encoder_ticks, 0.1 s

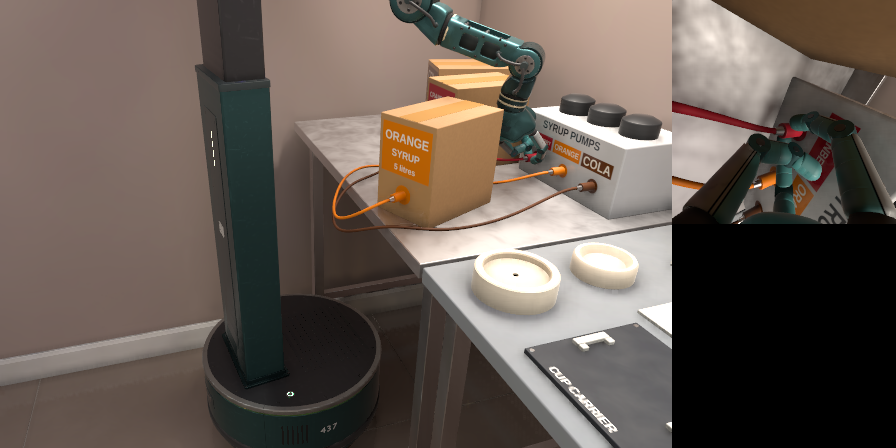R joints 48 38 35 4 -84 -38, 476 -329 870, 57 4 -82, 80 -26 55, 24, tips 0 29 106, 15 8 150, -13 8 150. Torso joints 821. Base. Camera -420 -1194 1290, 38 81 -45, 91 -42 0
2595,2477,2452,2098,1089,1613,24,0,29,106,15,8,150,-13,8,150,821,0,0,2048

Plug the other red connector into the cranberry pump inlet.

2594,2480,2446,2099,1094,1614,9,0,30,106,-5,-2,138,6,-3,138,821,0,0,2048
